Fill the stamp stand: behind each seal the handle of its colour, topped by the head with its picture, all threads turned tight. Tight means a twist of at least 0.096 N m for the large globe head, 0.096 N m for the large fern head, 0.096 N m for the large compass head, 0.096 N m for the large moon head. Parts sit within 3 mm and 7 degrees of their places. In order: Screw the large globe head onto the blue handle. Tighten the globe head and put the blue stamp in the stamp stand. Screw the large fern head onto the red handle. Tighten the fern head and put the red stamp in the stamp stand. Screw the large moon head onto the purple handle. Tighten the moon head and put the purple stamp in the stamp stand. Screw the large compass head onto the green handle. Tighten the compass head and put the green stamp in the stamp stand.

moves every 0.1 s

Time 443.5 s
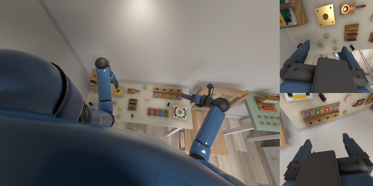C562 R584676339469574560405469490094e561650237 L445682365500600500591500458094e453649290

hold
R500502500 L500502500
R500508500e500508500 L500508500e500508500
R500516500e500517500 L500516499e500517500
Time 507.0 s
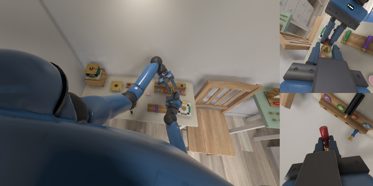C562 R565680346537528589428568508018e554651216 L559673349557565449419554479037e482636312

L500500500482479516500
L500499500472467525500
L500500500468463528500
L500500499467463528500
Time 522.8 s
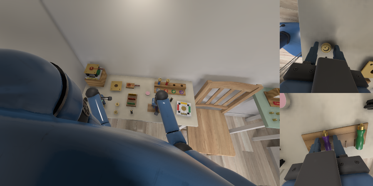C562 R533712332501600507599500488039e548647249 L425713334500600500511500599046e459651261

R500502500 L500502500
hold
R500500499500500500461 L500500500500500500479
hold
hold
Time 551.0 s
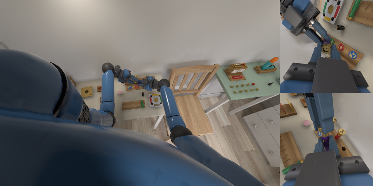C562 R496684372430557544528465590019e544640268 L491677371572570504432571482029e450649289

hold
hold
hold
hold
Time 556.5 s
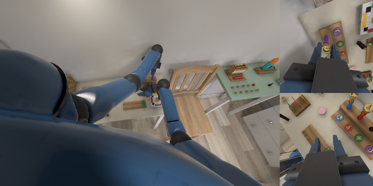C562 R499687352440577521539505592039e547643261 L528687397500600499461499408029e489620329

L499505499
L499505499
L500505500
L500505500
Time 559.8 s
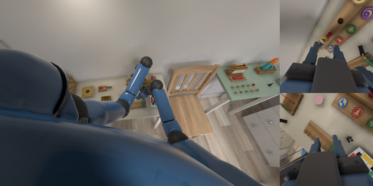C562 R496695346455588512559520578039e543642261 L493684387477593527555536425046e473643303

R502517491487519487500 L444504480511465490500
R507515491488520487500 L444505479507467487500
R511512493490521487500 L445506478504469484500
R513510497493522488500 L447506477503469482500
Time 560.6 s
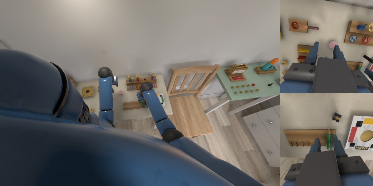C562 R504705343492599507596506526039e537640264 L449688369500597524600498507046e454651277

R504504498499512495500 L452500471498464485500
R503503498500508496500 L453501469496462488500
R501502498500504497500 L455502468494461491500
L458503465493460494500
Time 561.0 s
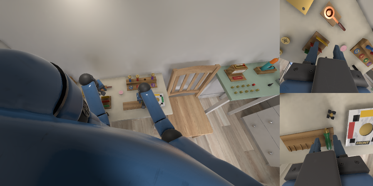C562 R505706342499600507599500513039e536640264 L425689353506598520572481567046e454651272

L460504463492459496500
L463507461490459497500
L466509459489460498500
L471514460489462499500
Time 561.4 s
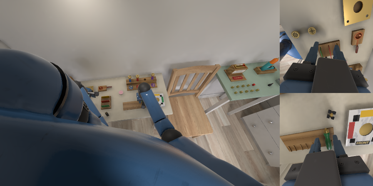C562 R505706342499600507599500513039e536640264 L409692336502600509518491598046e455651269

L476519464490466500500
L485526475493477501500
L493531487496488501500
R501500500 L498527495
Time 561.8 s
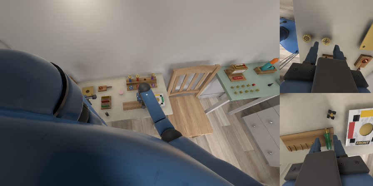C562 R506706342499600507599500513039e536640264 L404702327501600501488499599046e457651267

L499518499
L500509501
L500502501500500501500
hold
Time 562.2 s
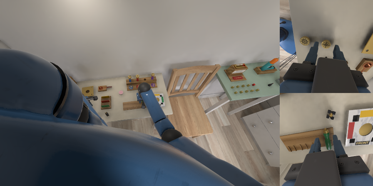C562 R506706342499600507599500513039e536640264 L404707327500600500488500599046e457651267

hold
R500503499500501500500 L500503500
R501506499 L500506500
R501510499 L501509499
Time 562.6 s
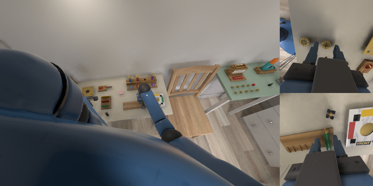C562 R506708342499600507599500512039e536640264 L404709327500600500488500599046e457651267

R501512500 L501511499
R500511500 L500511500
R500508500 L500508500
R500504500 L500504500
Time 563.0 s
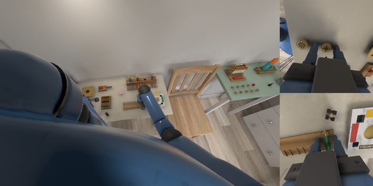C562 R506713342499600507599500513039e536639265 L404713327500600500488500599046e457651267

L500501500
hold
R500500499500500500461 L500499500500500500479
hold
hold
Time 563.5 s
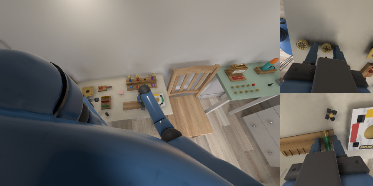C562 R506713342499600507599500512030e536640265 L404713327500600500488500599046e457651267

hold
hold
hold
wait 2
R500491500 L500491500
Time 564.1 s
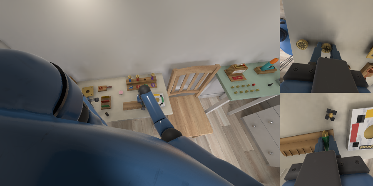C562 R506713342499600507599500513019e536640265 L404713327500600500488500599029e457651267

R499481500 L500480501
R497474500500496501500 L505469504502497497500
R493472499499489502500 L513461510506492493500
R486480499499478505500 L526463520511485486500
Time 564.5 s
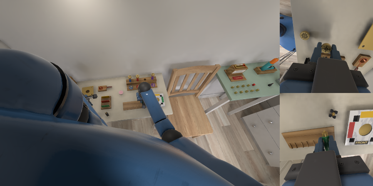C562 R505703341497600506598501520019e536640264 L407701329505600505482496598029e457651267

R479490500499467506500 L538468530515479479500
R477494505501461506500 L545472535516476475500
R478493510503459505500 L548473535514475474500
R480487517505458503500 L550473533509476474500
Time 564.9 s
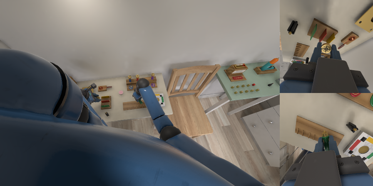C562 R495699344486599503572508569019e534637268 L425688343531590532447489584029e458651265

R482481523507459504500 L552473530503479474500
R482481525510462510500 L552473524495483474500
R482484524513465517500 L551473518487487473500
R480488520516471524500 L550476513481492474500
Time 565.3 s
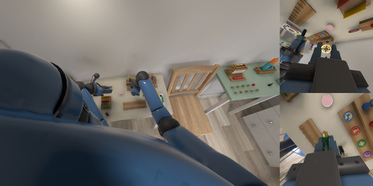C562 R487691354470595505520501598019e533632276 L448676354553576537427519566029e457651266

R479490516518477529500 L547482508479496477500
R482491511518484530500 L542496506483499484500
R486491508516491527500 L536510506490500491500
R491495504512496519500 L525514505496500496500
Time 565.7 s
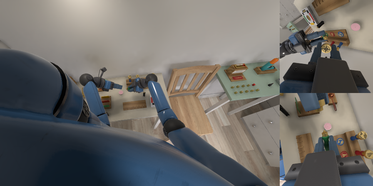C562 R480688359435575514499481598019e539634274 L464673356569569522433550555029e454651271

R496496503508499512500 L515512503
R498498501 L507507502
R499500500
hold
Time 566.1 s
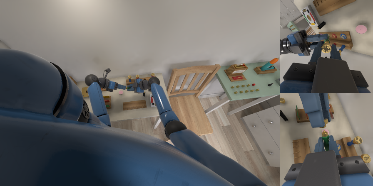C562 R478686361424563519500471596019e541636273 L470677358571568521434552554029e454651271

hold
L502503501
L505505502
L505504502
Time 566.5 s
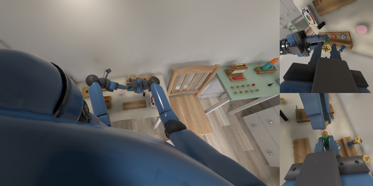C562 R478686361424563519500471596019e540635273 L471678358571568520434552554029e454651271

L503503501
L503503500
L503503500502502501500
L503501500517517505500
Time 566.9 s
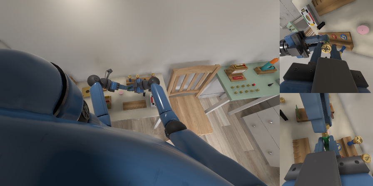C562 R478687361425563519500471596019e541636273 L472679359570568521434551556029e454651271

R499498500500500501500 L502501500533532510500
L502501500540539512500
L502501500542540513500
L501501500542540513500
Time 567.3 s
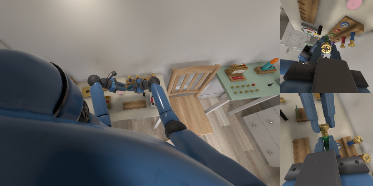C562 R478687361425563519500471596019e541636273 L473679359570568520466507594029e454651271

L501501500542541513500
L501501500542541513500
L501500500542540512500
L501500499542540512500
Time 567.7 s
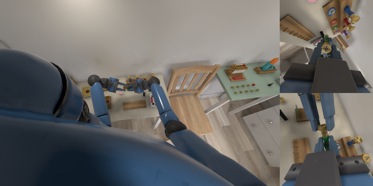C562 R478687361425563519500471596019e541636273 L473679359570568520535442574029e454651271

L501501499542541512500
L502501499542541512500
L501500500542540512500
L501500500542540512500
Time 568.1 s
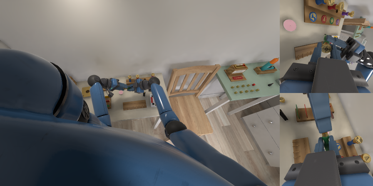C562 R478687361425563519500471596019e541636273 L473680358570568521570429495029e454651271

L501500499542541512500
L500500499542541513500
L500500499542541513500
L500500499542541512500
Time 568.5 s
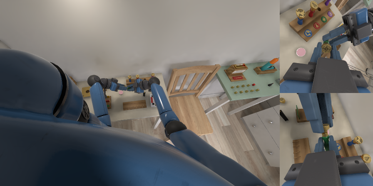C562 R478687361424562519500471596019e541636273 L472679358570568521552470420029e454651271

L500500500542540512500
L500499500542540512500
L499499499541540513500
L499499499541540513500
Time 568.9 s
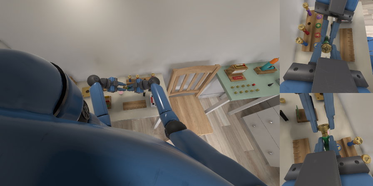C562 R477686360424562519500471596019e541635273 L472679358570568520494533406029e454651271

L499499500539537511500
L500499500525523507500
hold
hold
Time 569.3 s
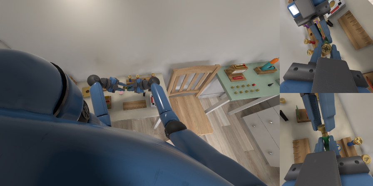C562 R477686361424562519500471596019e541635273 L472679359570568520460562432029e454651271

hold
L499500499500500500510
L499499499500500500508
hold
hold
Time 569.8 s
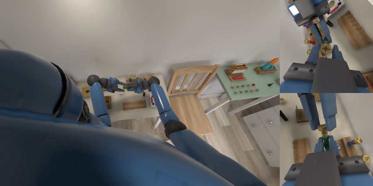C562 R478686361424562519500471596019e541635273 L472679358570568520459562433039e454651271

L500500500491491497500
L501500500474474492500
L501500500463463489500
L500500500460460488500
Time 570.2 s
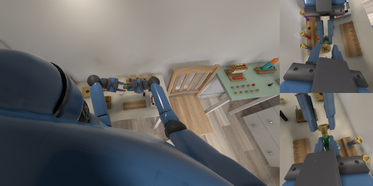C562 R478686361424562519501471596019e541635273 L472679358570568521492537407037e454651271

L500500500459460488500
L501500500459460488500
L501500500459459488500
L500500500460459488500
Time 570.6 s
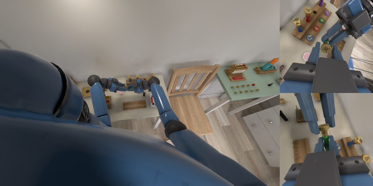C562 R478686361424562519501471596019e541635273 L472679358570569521544482412037e454651270

L500499499460459487500
L501499499459459487500
L501500500459459487500
L500500500460460487500
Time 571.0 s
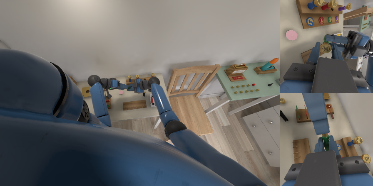C562 R478686361424562519501471596019e541635273 L473679359569569521572431491037e455651270

L500500500460460487500
L500500500459459487500
L500500499459459487500
L500499499460459487500
